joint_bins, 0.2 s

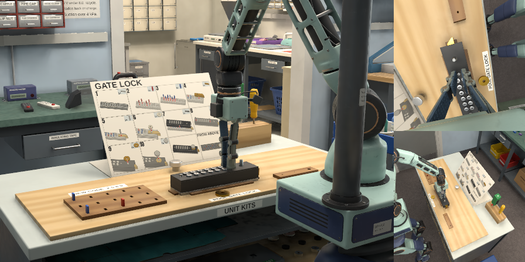R joints -49 24 -44 122 24 43 79, 417 79 956, 0 0 -100, -100 -1 0, 15. Torso joints 376. Base. Camera -841 912 1395, 84 -49 -23, -50 -86 0

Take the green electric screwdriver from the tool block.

124 121 122 123 119 138 134 28 128 128 128 128
